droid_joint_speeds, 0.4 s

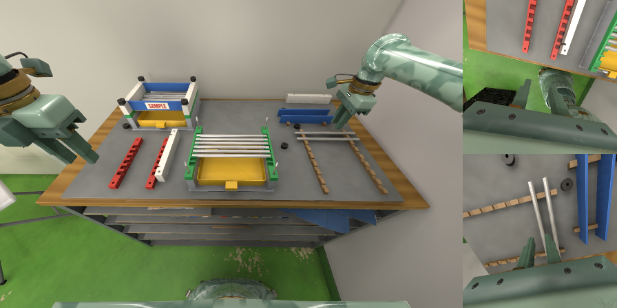R joints 104 46 -92 67 127 -109 -34, 614 -373 111, 1 1 -100, 100 -1 1, 21. L joints 139 71 -105 129 153 -121 99, 374 300 219, 1 0 -100, -1 -100 0, 36. Torso joints 247. Base. Head 0 50. Camera 183 0 456, 64 0 -77, 0 -100 0

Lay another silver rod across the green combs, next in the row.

[-0.08, -0.04, 0.01, -0.14, -0.02, 0.02, -0.11, 0.81, 0.00, 0.00, 0.00, 0.00, 0.00, 0.00, 0.00, 0.67, 0.000, 0.000, 0.000, 0.000, 0.00, 0.00]
